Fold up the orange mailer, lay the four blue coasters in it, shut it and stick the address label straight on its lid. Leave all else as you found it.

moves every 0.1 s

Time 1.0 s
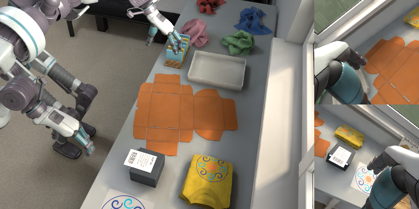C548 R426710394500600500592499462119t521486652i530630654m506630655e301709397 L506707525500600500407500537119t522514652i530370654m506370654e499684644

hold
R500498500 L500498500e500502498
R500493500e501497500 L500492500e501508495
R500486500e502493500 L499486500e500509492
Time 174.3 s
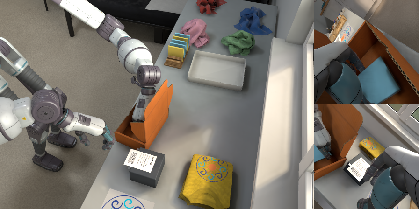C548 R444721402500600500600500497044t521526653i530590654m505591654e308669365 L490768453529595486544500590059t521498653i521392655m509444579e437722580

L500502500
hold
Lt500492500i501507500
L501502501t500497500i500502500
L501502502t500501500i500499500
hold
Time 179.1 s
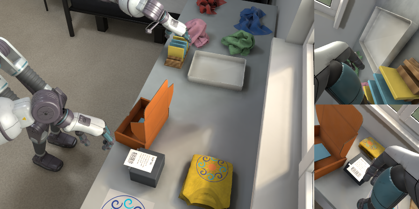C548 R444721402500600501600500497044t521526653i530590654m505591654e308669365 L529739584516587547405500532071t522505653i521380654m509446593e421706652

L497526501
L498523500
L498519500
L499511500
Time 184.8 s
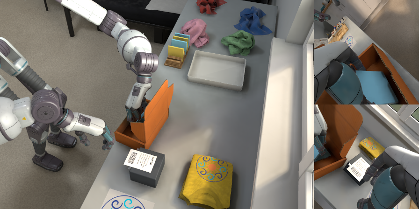C548 R444721402500600500600500497044t521526653i530590654m505591654e308669365 L482753457519598490545501589059t522497654i521391654m509444579e441717584

L517514491498500496500
L515517492498500496500
L512518494498500496500
L509517495498500496500
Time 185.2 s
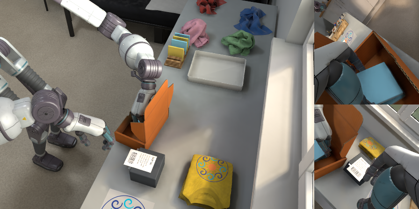C548 R444721402500600500600500497044t521526653i530590654m505591654e308669365 L488760454524596487545500589059t522497654i521391654m509444579e440718580

L506516497498500496500
L504515498499500496500
L503513499499500497500
L501511499499500498500
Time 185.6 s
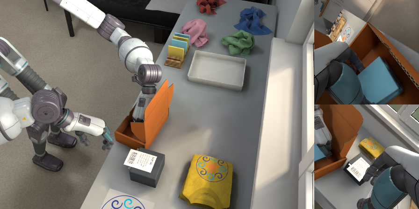C548 R444721402500600501600500497044t521526653i530590654m505591654e308669365 L490766453528595486546500589059t522497654i521391654m509444579e438721580

L500507499
L500503500t499491500i501509500
hold
hold
L501500501t500493501i501506501
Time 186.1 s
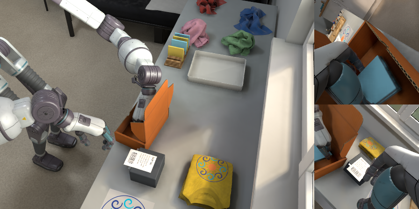C548 R444721402500600501600500497044t521526653i530590654m505591654e308669365 L490768453529595485545500589059t521497653i521392654m509444579e438721580

L501500502t500498500i500502500
Lt500501500i499500500
Li499500500
Lt500501500i500499500
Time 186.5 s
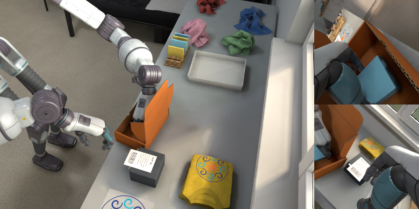C548 R444721402500600501600500497044t521526653i530590654m505591654e308669365 L490768453529595485545500589061t521498653i520390654m509444579e438722580

L500499500t500501500
L500495500t500503500i501497500
L500488500t500506500i500492500m500501504
L500473500t500508500i500490500m500500507
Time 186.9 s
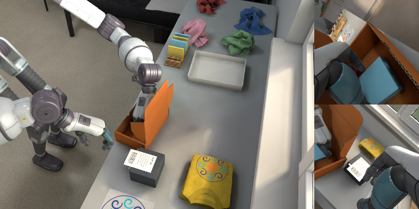C548 R444721402500600501600500497044t521526653i530590654m505591654e308669365 L490764453529595485545500589068t521503653i521384654m509445581e438721580

L500459501t500505500m500500507
L502452507500499500500t501501500i501497500m500500508
L504454517i501500500m500501506
L507465537500497501500m500501506e508487532
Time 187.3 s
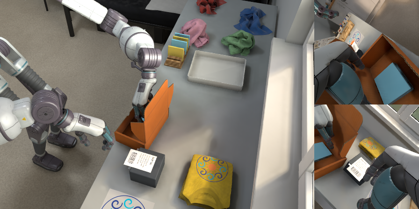C548 R444721402500600501600500497044t521526653i530590654m505591654e308669365 L491745458530594485544500590073t522506653i521379654m509445590e442715584

L510475554500496502500t500499500e503490547
L513482564500495502500
L513484566501495502500
L513485566501495501500
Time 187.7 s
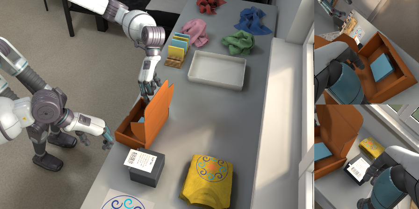C548 R444721402500600501600500497044t521526653i530590654m505591654e308669365 L496737484529595488538500593072t522505653i521379654m509446593e442712605

L512485565501495501500
L513485565501494502500
L515485565501491502500
L518488565500486502500
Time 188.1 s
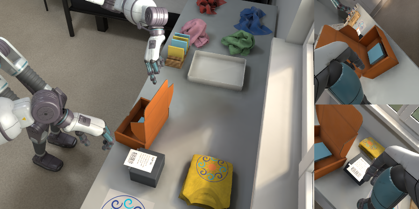C548 R444721402500600501600500497044t521526653i530590654m505591654e308669365 L502730512529595492527500596072t522505653i522379654m509446593e438707626

L521489563500480502500
L523491562501474502500
L526493561501469502500
L526496561501466501500
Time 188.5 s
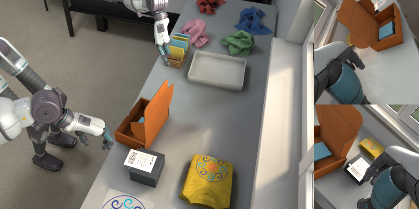C548 R444721402500600501600500497044t521526653i530590654m505591654e308669365 L512726539527596503487500599072t522505653i522379654m509446593e430702645

L526499561502465499500
L524504561504463496500
L522509560506462494500
L521512560508462492500
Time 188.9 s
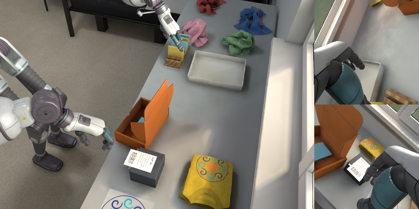C548 R444721402500600501600500497044t521526653i530590654m505591654e308669365 L522728565525594523438497578072t522505653i522379654m509446593e423699657

L520515559509461491500e490502509
L520517560510461491500
L519516556510464491500
L512510535507477494500
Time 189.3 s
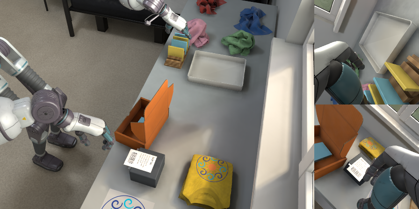C548 R444721402500600501600500497044t521526653i530590654m505591654e308669365 L530734590517588544407500536072t522505653i522379654m509446593e419701659

L504504512504491497500
hold
hold
hold
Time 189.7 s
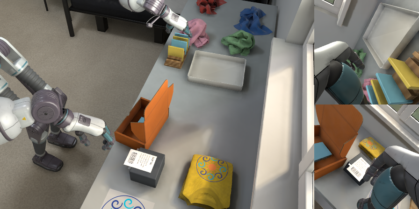C548 R444721402500600501600500497044t521526653i530590654m505591654e308669365 L530734591517587547406501533072t522505653i522379654m509446593e419702657

hold
L500513500
L500524501
L500529501500499500500
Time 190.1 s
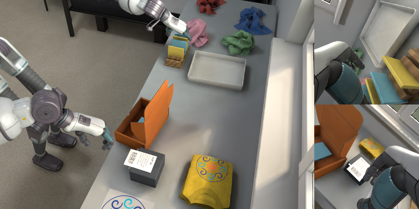C548 R444721402500600501600500497044t521526653i530590654m505591654e308669365 L530741592516587547406500533072t522505653i522379654m509446593e418704657

L501525501500499500500
L500523501
L499519500
L500510500
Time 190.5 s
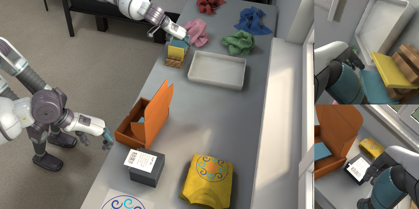C548 R444721402500600501600500497044t521526653i530590654m505591654e308669365 L530750592516587547405500532072t522505653i522379654m509446593e417708656

L500503500
hold
hold
L500504500t500497500i500505500
L500508500t500495500i500506500
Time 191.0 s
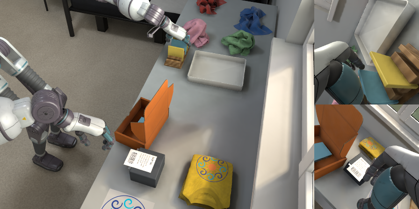C548 R444721402500600501600500497044t521526653i530590654m505591654e308669365 L530750592516587547405500532071t522504653i522380654m509446593e416708656

Li500506500
Lt500495500i500506500
Lt500495500i500506500
Li500506500
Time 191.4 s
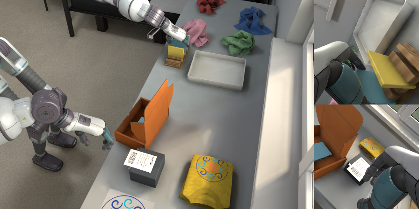C548 R444721402500600501600500497044t521526653i530590654m505591654e308669365 L530752592516587547405500532060t522498653i522389654m509446593e416709656

Lt500499500i500501500
Lt499495501i500507501m500500499
Lt500488501i501513501m500500496
Lt500482500i501518500
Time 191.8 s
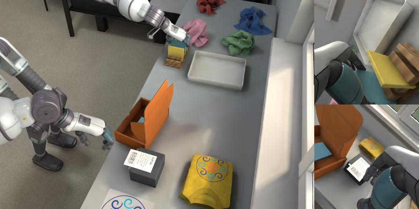C548 R444721402500600501600500497044t521526653i530590654m505591654e308669365 L530752592516587547405500532058t521497654i522391655m509446590e416709656

L500495500m500500496
L500488500m500500496
L500479500m500500496e505490504
L500473500m500500496
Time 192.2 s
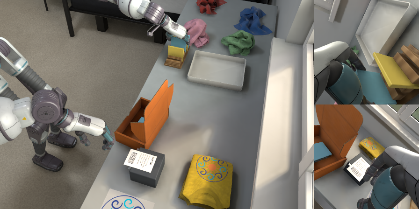C548 R444721402500600501600500497044t521526653i530590654m505591654e308669365 L530746592516587547405500532057t522496653i521392655m509446585e417707656

L501466500m500500496
L500462500
L500459500m500500496
L500461500
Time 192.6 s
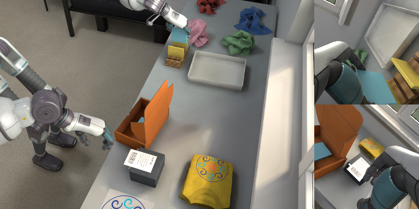C548 R444721402500600501600500497044t521526653i530590654m505591654e308669365 L530730592516587547405500532057t521496653i521392655m509445581e420702657

L501476500
L501491500m500499498
L500500500
hold
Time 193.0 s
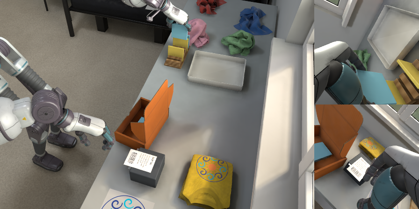C548 R444721402500600501600500497044t521526653i530590654m505591654e308669365 L530726592516587547405500532058t521496653i521392655m509444578e421700657

L499499496500502500500t501485501i501515500
L492498477496514504500t501486500i501513500
L485498457492528507500t501488500i501512500e499493506
L482497447490535509500t500488500i501511500
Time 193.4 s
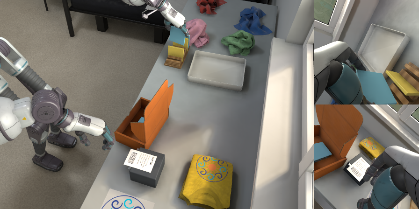C548 R444721402500600501600500497044t521526653i530590654m505591654e308669365 L526725579521591537417497556058t522497653i521391655m509444578e421699658

L482497445490536509500t500489500i501510500
L482498444490536509500t500490501
L481500443491536509500
L480501442493535508500i500509500
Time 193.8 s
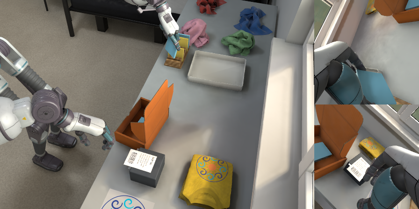C548 R444721402500600500600500497044t521526653i530590654m505591654e308669365 L518725555523596514456497590059t522497653i522391655m509444578e425699655

L478502442494535507500
L477504442496534506500
L476505442498533505500
L475506441499530504500
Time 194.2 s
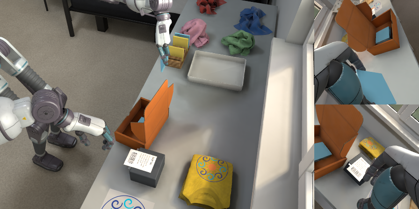C548 R444721402500600500600500497044t521526653i530590654m505591654e309669365 L508727530519598500503499600058t522497654i521391654m509444578e433703641

L476505441499526503500
L477504441500521502500
L478503442500517501500
L478503441499512501500
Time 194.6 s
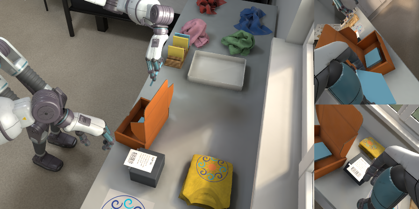C548 R444721402500600500600500497044t521526653i530590654m505591654e309669365 L499729505516599495532500595058t522497654i521391654m509444578e441706621

L478502441499508500500
L479502440500506499500
L479502440500505499500
L479503440499505500500e507502455
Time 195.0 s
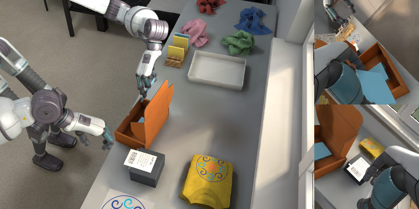C548 R444721402500600500600500497044t521526653i530590654m505591654e309669365 L490730480515599493541500591058t522497654i521391654m509444578e446709601

L479506443499505499500
L480513451499504499500
L481522462499503499500
L485529476
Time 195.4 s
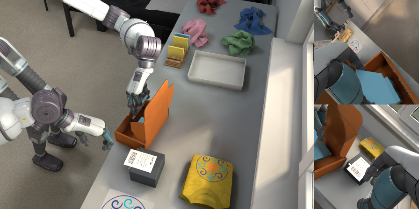C548 R444721402500600500600500497044t521526653i530590654m505591654e309669365 L482737460516598492546500589058t522497654i521391654m509444578e446711585

L489532487
L494530496
L498523499
L501516499
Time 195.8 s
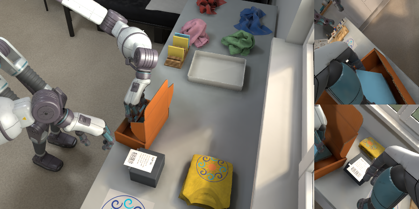C548 R444721402500600500600500497044t521526653i530590654m505591654e308669365 L479748458516598491546500589058t522497654i521391654m509444578e442716584

L504509497499500499500
L510508494499500498500
L515511492498500496500
L517514492498500495500
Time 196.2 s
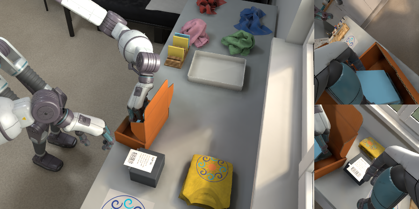C548 R444721402500600500600500497044t521526653i530590654m505591654e308669365 L484752455520597489546500589058t521496654i521391654m509444578e441717581

L516517493498500495500
L513518494498500496500
L509518495498500496500
L506516497498500496500
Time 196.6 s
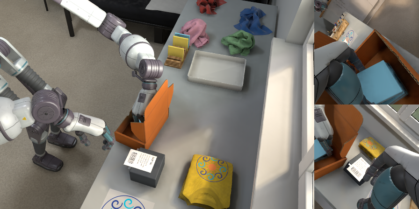C548 R444721402500600500600500497044t521526653i530590654m505591654e308669365 L489760453525596487546500589058t521497654i521391654m509444578e440718579

L504515498498500496500
L503513499
L501511499499500498500
L500507500t499491500i501509500
